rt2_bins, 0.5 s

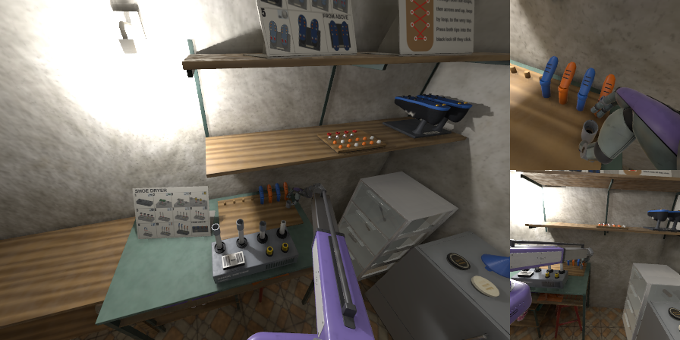R 830 -39 86, -9 41 -91, 98 22 0, 54, tips 15 13 122, 24 82 123, 7 82 123, -9 31 79, -18 32 70. Base. Camera 44 173 922, 80 2 -60, 3 -100 0

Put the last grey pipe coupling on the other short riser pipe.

0 136 123 120 129 130 121 107 128 128 128 128 128 128 128 128 128 128 128 128 128 128 128 128 128 128
